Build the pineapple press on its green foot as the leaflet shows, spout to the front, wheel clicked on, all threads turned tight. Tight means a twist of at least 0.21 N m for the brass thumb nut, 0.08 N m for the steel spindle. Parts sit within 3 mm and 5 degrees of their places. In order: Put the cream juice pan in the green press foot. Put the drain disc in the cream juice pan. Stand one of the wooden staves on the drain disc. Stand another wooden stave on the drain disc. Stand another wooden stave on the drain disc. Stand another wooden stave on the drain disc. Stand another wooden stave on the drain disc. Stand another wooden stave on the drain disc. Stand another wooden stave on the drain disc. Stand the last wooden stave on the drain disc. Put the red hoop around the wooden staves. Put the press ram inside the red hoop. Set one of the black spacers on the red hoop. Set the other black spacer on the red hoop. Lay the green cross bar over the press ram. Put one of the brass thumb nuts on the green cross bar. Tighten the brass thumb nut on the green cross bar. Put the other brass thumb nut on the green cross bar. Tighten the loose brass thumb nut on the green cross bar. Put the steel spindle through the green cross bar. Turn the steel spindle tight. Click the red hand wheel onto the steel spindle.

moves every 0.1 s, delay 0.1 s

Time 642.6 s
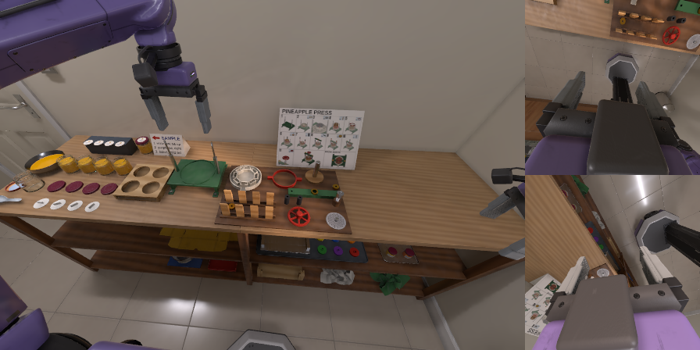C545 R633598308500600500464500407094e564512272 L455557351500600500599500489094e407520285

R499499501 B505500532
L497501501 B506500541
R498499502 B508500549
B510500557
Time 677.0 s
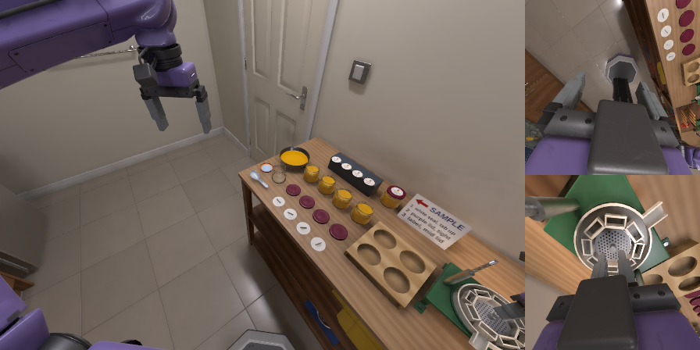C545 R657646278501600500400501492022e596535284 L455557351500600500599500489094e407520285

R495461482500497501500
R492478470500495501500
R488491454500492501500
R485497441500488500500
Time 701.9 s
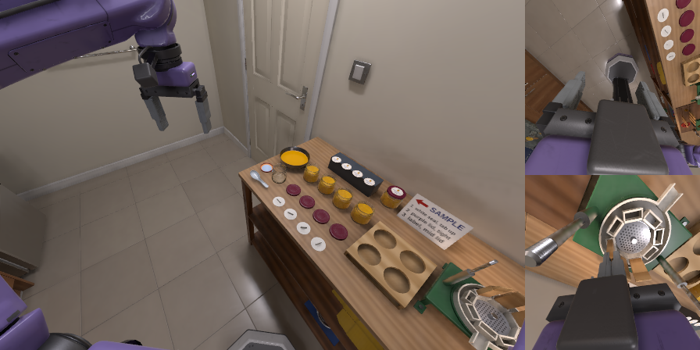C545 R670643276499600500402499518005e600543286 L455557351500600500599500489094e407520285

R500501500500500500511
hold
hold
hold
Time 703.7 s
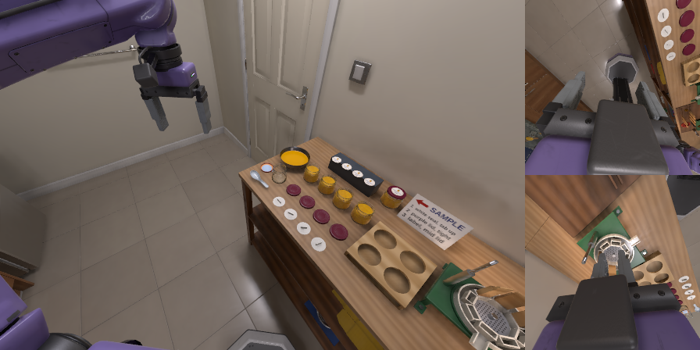C545 R657617251500600500401500485022e587523278 L455557351500600500599500489094e407520284

R496534435499481500500
R501535431499480500500
R507536431499479500500
R512536434499480500500e548517459
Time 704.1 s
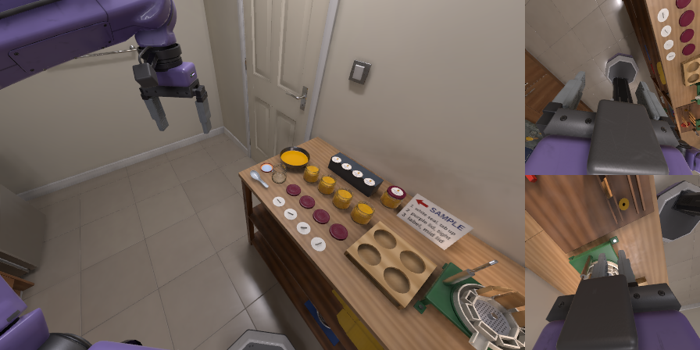C545 R656628229500600500407500463022e599523270 L455557351500600500599500489094e407520285

R515536443499483499500e544522462
R515536453499486499500e538525466
R511532469e528522475
R507525483
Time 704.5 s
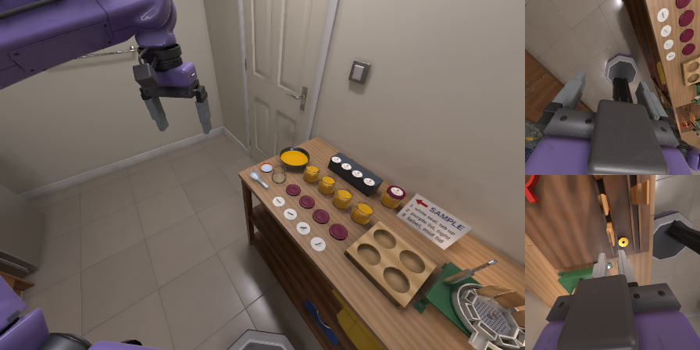C545 R661643208500600500417500445022e617532254 L455557351500600500599500489094e407520285

R503514495500499499500
R501506499
hold
R500500500
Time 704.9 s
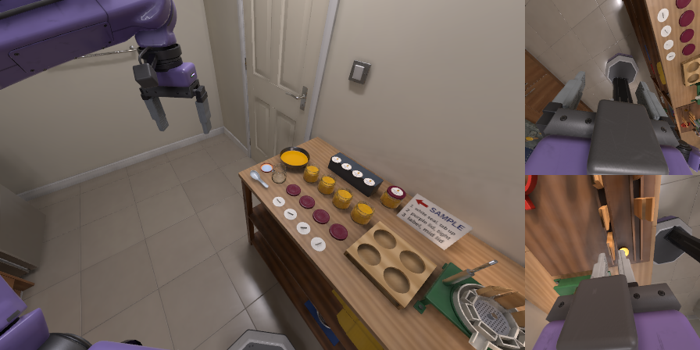C545 R662647207500600500417500444022e620534252 L455557351500600500599500489094e407520285

hold
hold
R501508499500501501500
R501517499500502501500
R501523499
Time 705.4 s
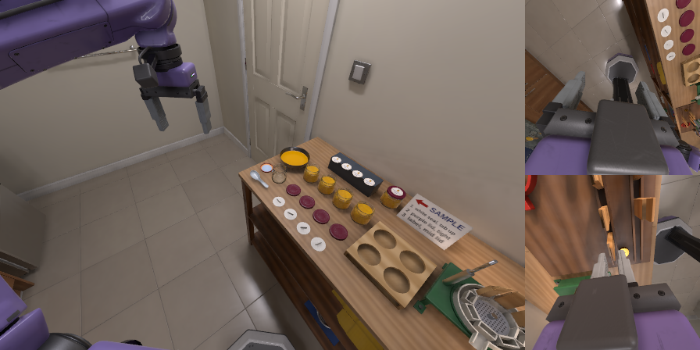C545 R662649206500600500417500445022e621536251 L455557351500600500599500489094e407520285

R501522499
R500515500
hold
hold
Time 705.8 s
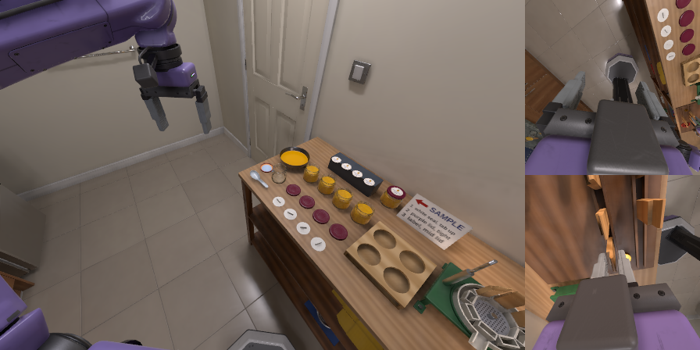C545 R662655206499600500416500445022e623539249 L455557351500600500599500489094e407520285

R499499500500501500478
hold
hold
hold
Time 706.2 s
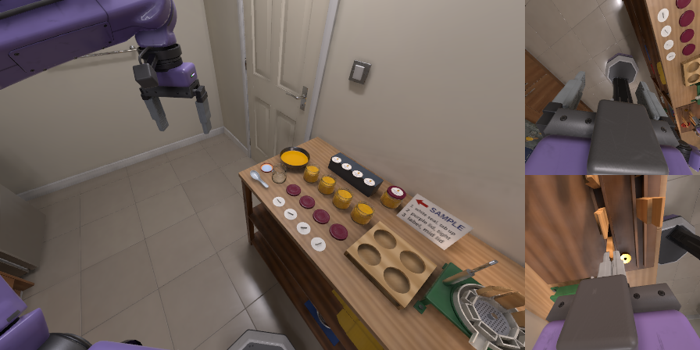C545 R662655206500600500416500446005e623539249 L455557351500600500599500489094e407520285

R500500500
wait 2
R500491501
R499481505500498500500
R497466517500491500500
R495457533500481500500
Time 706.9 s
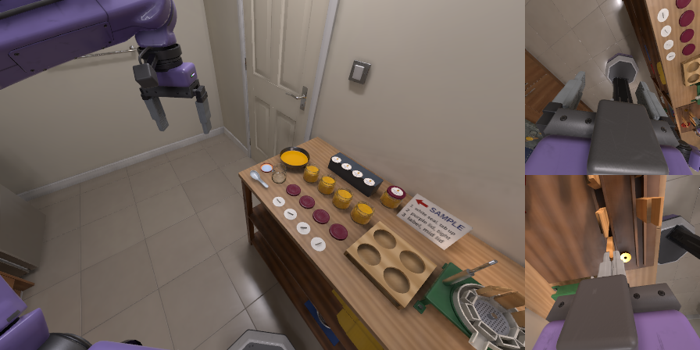C545 R662651208500600500417500445005e620535252 L455557351500600500599500489094e407520285

R493455551500471500500
R490460564500463500500e457470534
R489465571500458500500e454473533
R489468574500456500500e454477529
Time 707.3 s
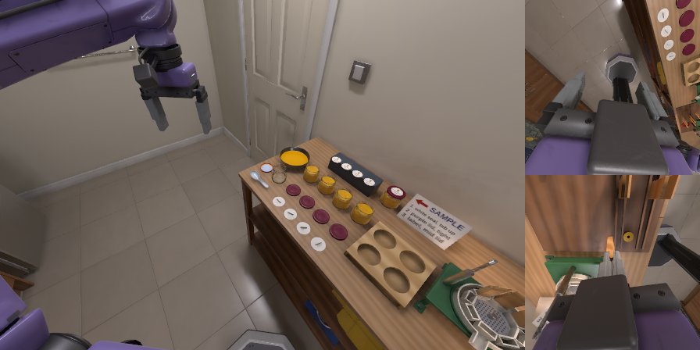C545 R660638222500600500436500424005e610527260 L455557351500600500599500489094e407520285

R489469575500455501500e455480522
R489470575501455501500e457483517
R488471576501454501500
R489472576501455500500
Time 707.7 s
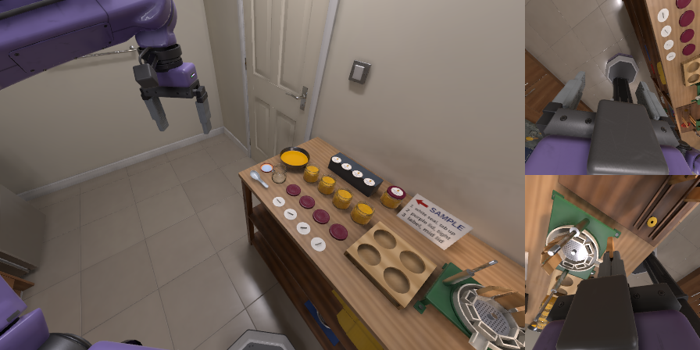C545 R656625251500600500490500400005e591518270 L455557351500600500599500489094e407520285

R489474575501456500500
R490477571501459501500e477495507
R491484561501468501500
R493493550500477500500
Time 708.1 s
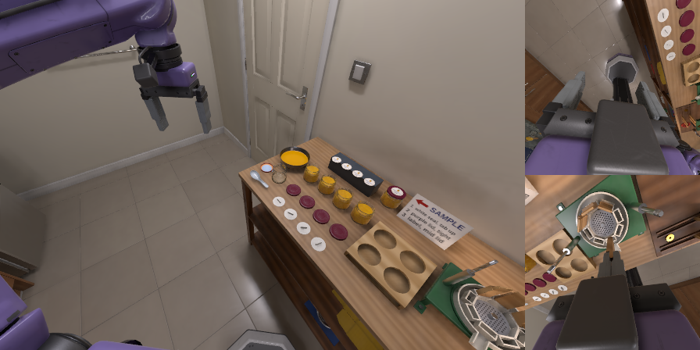C545 R652617273500600500535500406005e583515272 L455557351500600500599500489094e407520285

R495512535501486500500
R497530522501491500500
R499547510
R501553504500498500500
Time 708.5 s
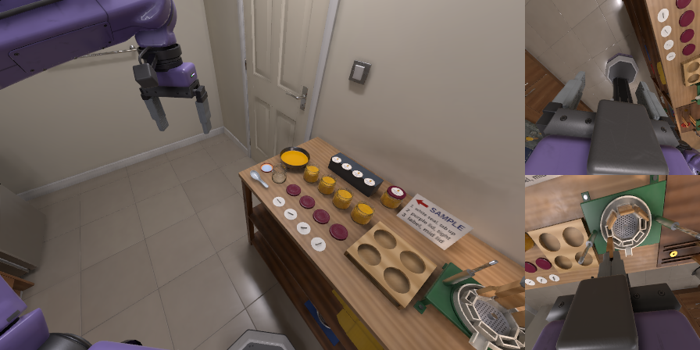C545 R650622288500600500556500417005e584519276 L455557351500600500599500489094e407520285

R501546501
R500533500
R500516500
R499506499
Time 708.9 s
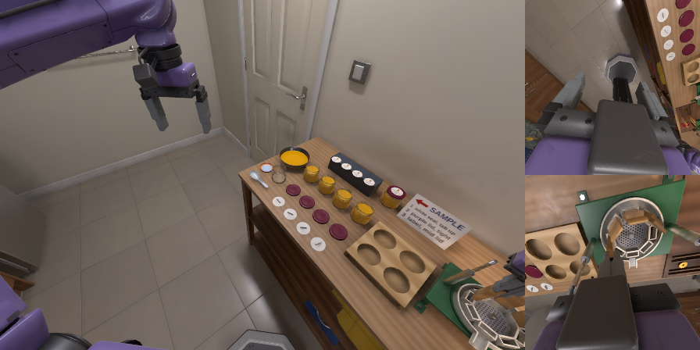C545 R650636288500600500557500418005e589524278 L455557351500600500599500489094e407520285

hold
hold
hold
hold
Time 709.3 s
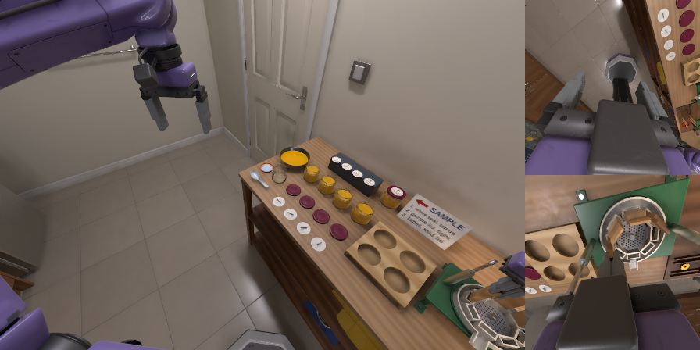C545 R650637288500600500557500418005e590525279 L455557351500600500599500489094e407520285

R500500500e499501502
R499501500501500500500e499501501
R499503499
R500505499
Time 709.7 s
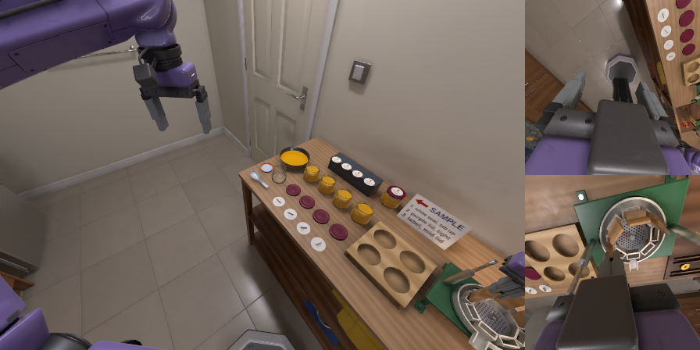C545 R650638288500600500557500418005e590525279 L455557351500600500599500489094e407520285

R500506499
R500506500
R500506500
R500506500
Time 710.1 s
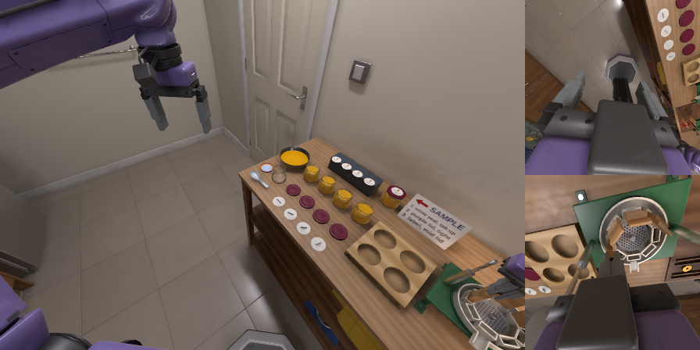C545 R650639288500600501557501418005e591525279 L455557351500600500599500489094e407520285

R500507500
R499507500
R499507500
R500506500
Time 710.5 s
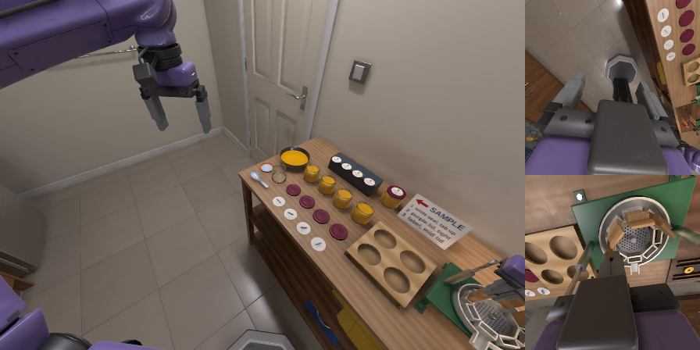C545 R650642288500600501557501418005e593527280 L455557351500600500599500489094e407520285

R500505500
hold
R500502500500500500511
hold
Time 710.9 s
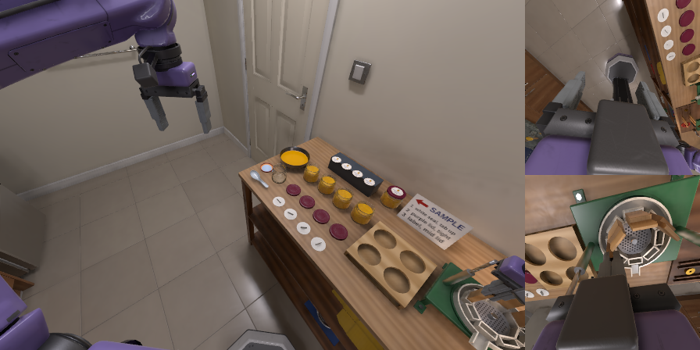C545 R650643288500600501557501418005e593527280 L455557351500600500599500489094e407520285

R500501500
hold
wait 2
R500491499
R500481498500501500506
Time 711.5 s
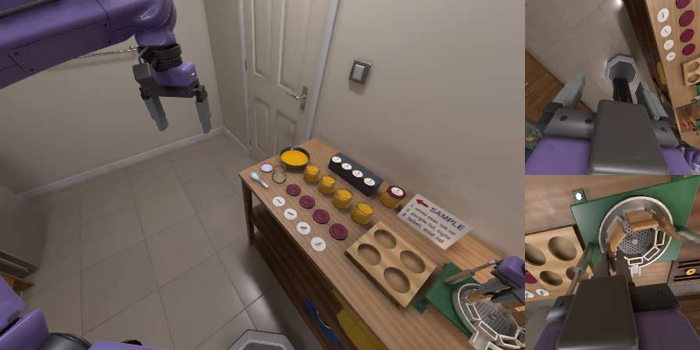C545 R650643288500600501557501418016e593527280 L455557351500600500599500489094e407520285

R500470495500502500500
R500467490500504500500
R501475477500507500500
R502486464500511500500e497489490
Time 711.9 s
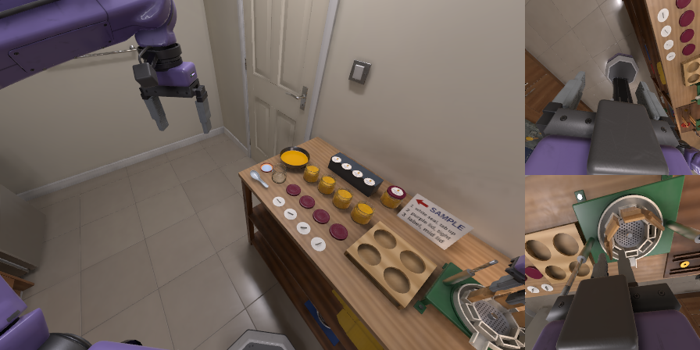C545 R650634286500600501554501416022e590523277 L455557351500600500599500489094e407520285

R503496446500520500500e504492488
R504500432500529500500e509493486
R504501422500535500500e514495482
R504500419499537500500
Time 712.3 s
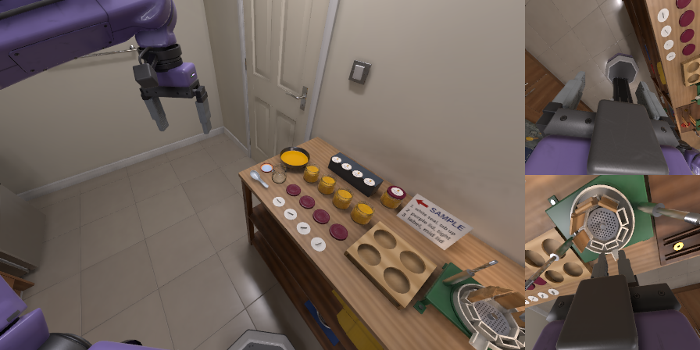C545 R651632267500600502531501405022e590520273 L455557351500600500599500489094e407520285

R503501419499538500500
R504503419499538500500
R504506419499537500500
R504508419499537501500e533511476
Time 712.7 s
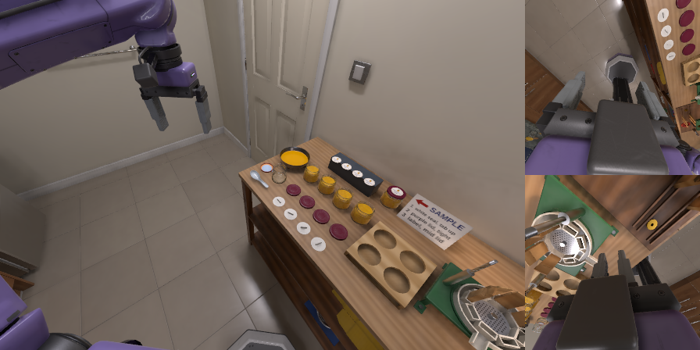C545 R653633239501600501486501401022e597519265 L455557351500600500599500489094e407520285

R504510419499536500500e535516474
R504511419499536500500e537519471
R504512419499536500500e537522466
R504514421499536500500e537529468
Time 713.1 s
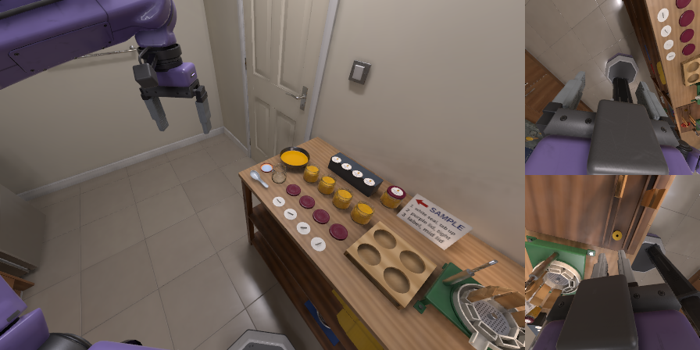C545 R654637207500600501441501420022e612525253 L455557351500600500599500489094e407520285

R504518430499531500500e535534472
R503521443499524500500e530535476
R503521463499514500500e523530484
R502520480e515524492
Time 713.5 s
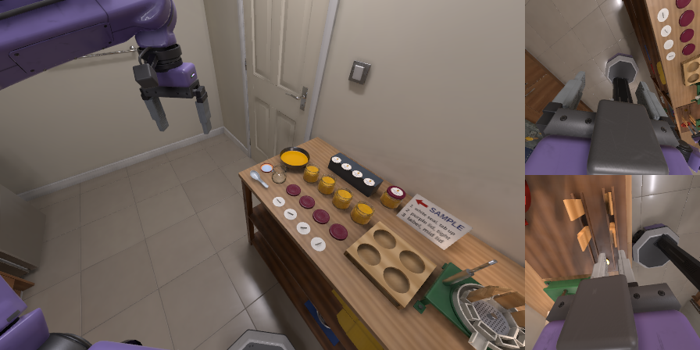C545 R655643188500600501419500441022e621534245 L455557351500600500599500489094e407520285

R501513492500502499500e509516499
Re504508501
R500501500
hold
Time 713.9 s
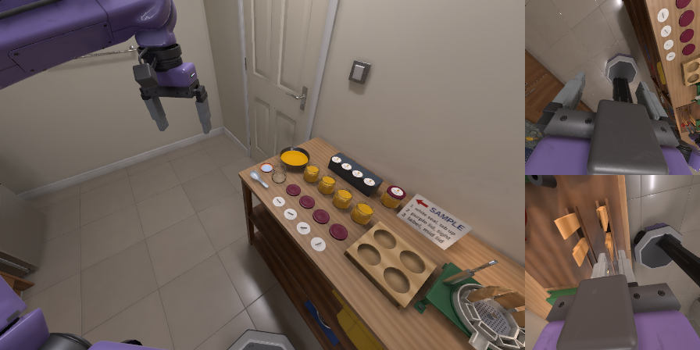C545 R655647184500600501417501444022e625540243 L455557351500600500599500490094e407520285

hold
hold
R502508501499500500500
R503516501
R503522501
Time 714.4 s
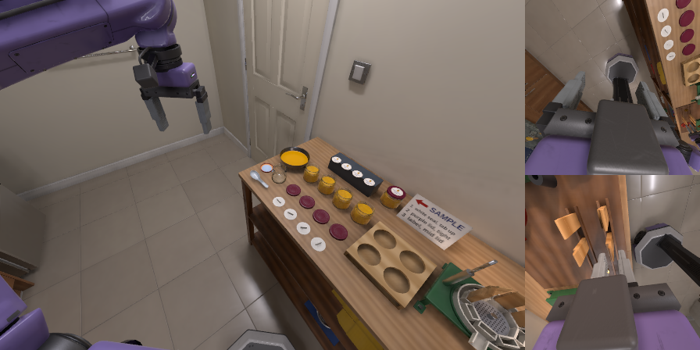C545 R656648184500600500417500444022e626541243 L455557351500600500599500489094e407520285

R502521500
R501515500
hold
hold
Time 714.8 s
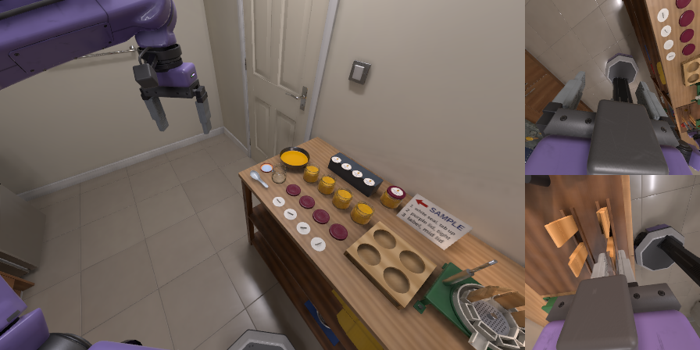C545 R656655184500600500417500444022e627545241 L455557351500600500599500489094e407520285

R500499500500500500478
hold
hold
hold
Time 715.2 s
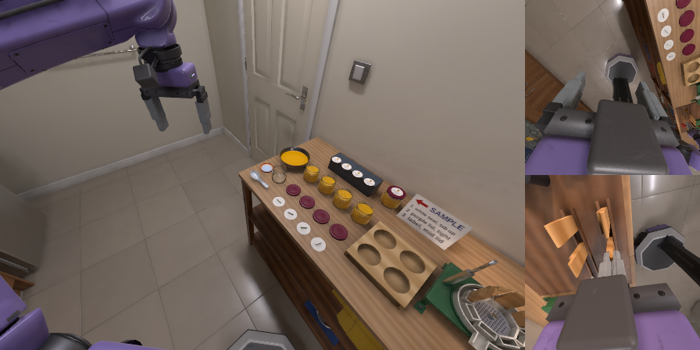C545 R656655184500600500417500444005e628545241 L455557351500600500599500489094e407520285

hold
hold
R499491501
R498481505500502500500
R495468517500508500500
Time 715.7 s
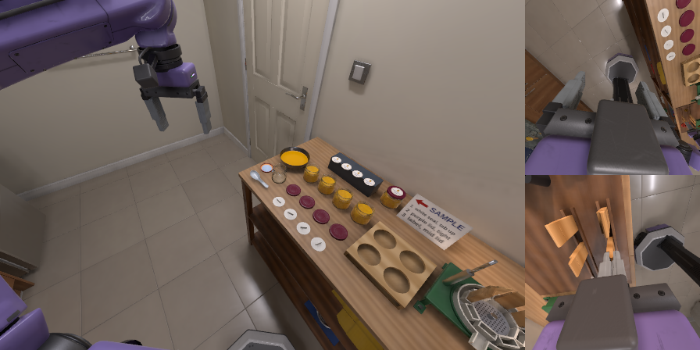C545 R656654185500600500417500444005e627544241 L455557351500600500599500489094e407520285

R491462532500517500500
R486463551500527500500
R483468564500535501500
R484472573501539501500
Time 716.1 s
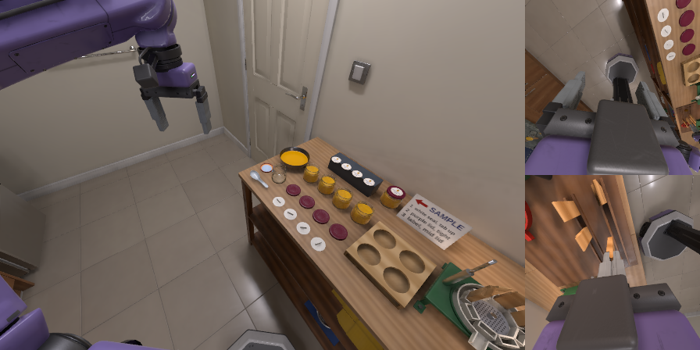C545 R653641197501600499407501464005e621535251 L455557351500600500599500489094e407520285

R488474574501540501500e454482554
R493477570501537500500e455489549
R499479566500534500500
R506479566501533500500
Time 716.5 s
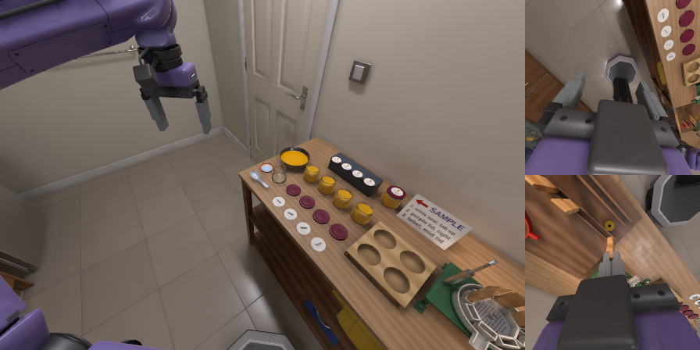C545 R649632221501600499400501509005e605528269 L455557351500600500599500489094e407520285

R512477568501535500500
R518475570501538500500e468504526
R523475570500540500500e475508523
R527477567500540500500e484511519
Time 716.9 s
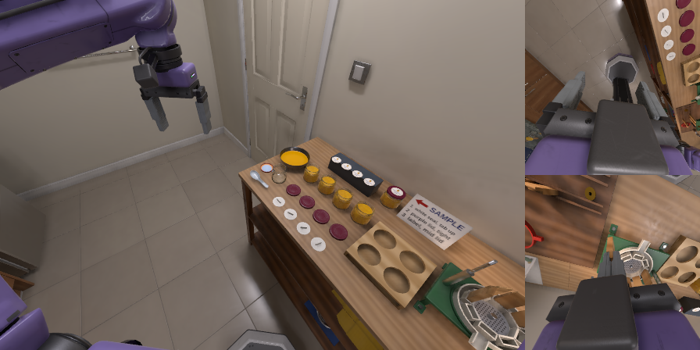C545 R654624244501600499413501549005e592527280 L455557351500600500599500489094e407520285

R528483561500537500500e494511513
R524499548501528500500e503513509
R517517534501518500500e510516508
R510537519e514520507
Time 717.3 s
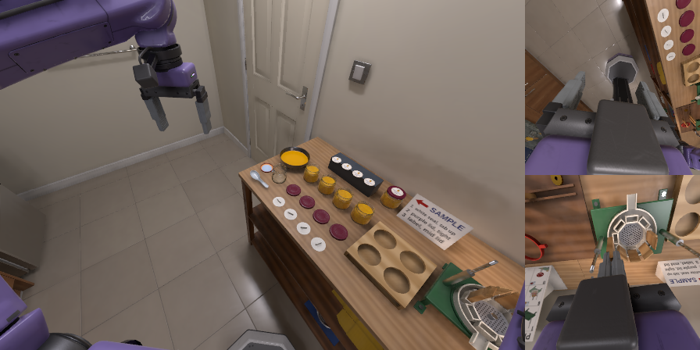C545 R663620264500600498440501580005e588531286 L455557351500600500599500489094e407520285

R505548508e516522507
R502544502
R500532500
R499516500
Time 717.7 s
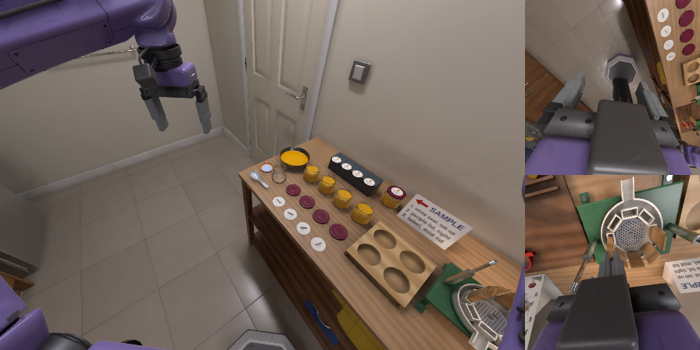C545 R664635268500600499444501583005e593538288 L455557351500600500599500489094e407520285

R499506499
hold
hold
hold
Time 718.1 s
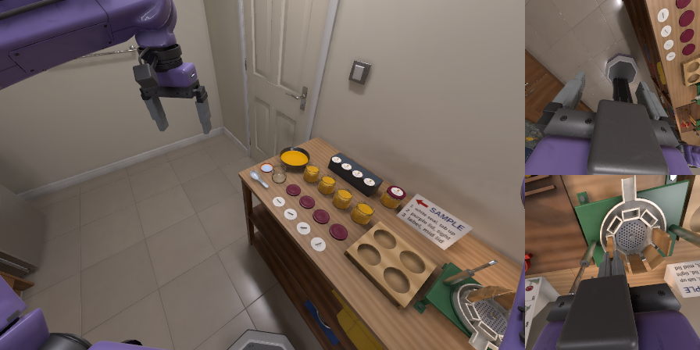C545 R664637268500600499444501583005e595540289 L455557351500600500599500489094e407520285

hold
R500500500
R501501500
R501503500
R501505500
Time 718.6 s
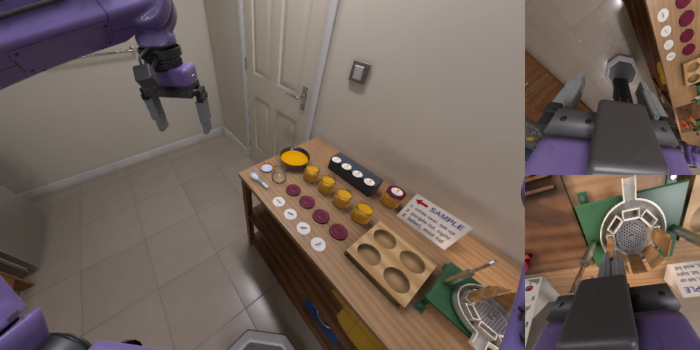C545 R665638268500600499443501582005e595540289 L455557351500600500599500489094e407520285

R500506500
R500507500
R500507500
R500507500
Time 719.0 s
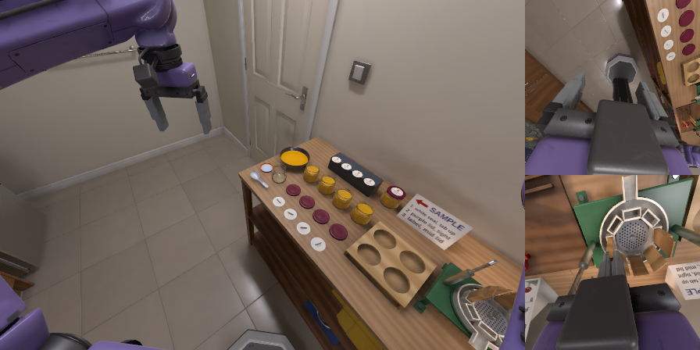C545 R664640268500600499443501582005e596541289 L455557351500600500599500489094e407520285

R500506500
R500506500
R500507500
R500507500
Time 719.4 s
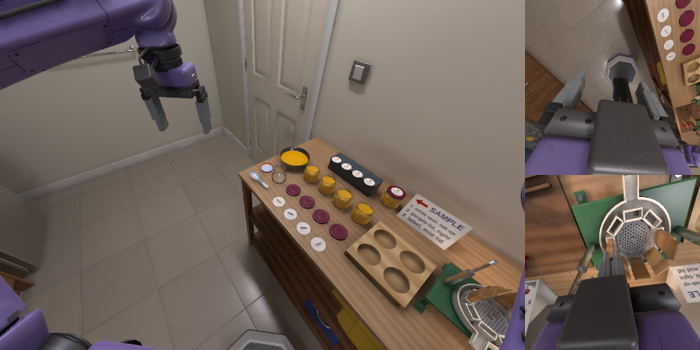C545 R665643268500600499443501582005e597542289 L455557351500600500599500489094e407520285

R500506500
hold
R500502500500500500511
hold
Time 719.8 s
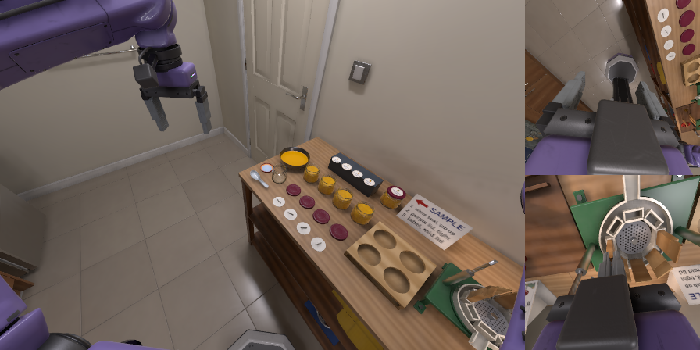C545 R665644268500600499443501582005e598543289 L455557351500600500599500489094e407520285

hold
R500501500
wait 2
R500492500
R500480499500499500506e492492500
